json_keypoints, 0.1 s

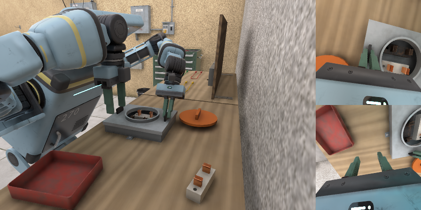R 407 -153 172, 0 0 -100, 0 100 0, 52. L 494 64 66, 0 -50 -87, -100 0 -1, 7. Base. Camera 702 -595 371, -33 88 -36, 94 35 0
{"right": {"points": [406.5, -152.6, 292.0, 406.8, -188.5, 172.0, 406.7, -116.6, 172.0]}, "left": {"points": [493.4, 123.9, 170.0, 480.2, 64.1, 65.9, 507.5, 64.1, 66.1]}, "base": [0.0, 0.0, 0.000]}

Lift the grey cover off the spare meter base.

{"right": {"points": [406.7, -152.5, 292.0, 406.8, -188.5, 172.0, 406.7, -116.6, 172.0]}, "left": {"points": [493.1, 124.9, 188.0, 483.8, 65.1, 83.9, 503.9, 65.1, 84.1]}}
